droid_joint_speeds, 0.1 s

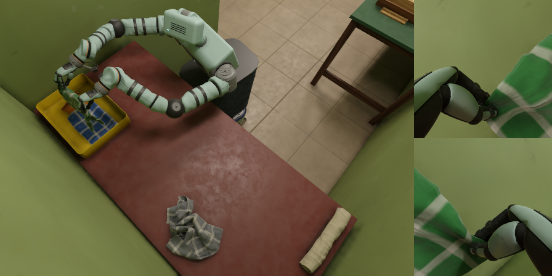R joints 105 55 -49 79 58 -67 64, 800 -165 251, 59 6 -81, 80 8 59, 1, tips 12 28 105, 19 41 105, 5 42 107. L joints 112 27 -47 68 43 -95 87, 782 10 252, 59 6 -81, -80 -8 -59, 0, tips 14 -27 105, 18 -39 105, 6 -40 106. Torso joints 75. Base. Camera 697 757 1178, -26 -31 -91, -79 61 1

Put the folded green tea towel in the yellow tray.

[-0.04, -0.14, -0.02, -0.25, -0.22, 0.29, -0.10, 1.00, 0.000, 0.000, 0.000, 0.000, 0.000, 0.000, 0.000, 0.000, 0.000, -0.01, -0.04, -0.11, -0.25, -0.24, 0.38, -0.09, 1.00, 0.000, 0.000, 0.000, 0.000, 0.000, 0.000, 0.000, 0.000, 0.000, 0.000, 0.000, 0.000, 0.00]
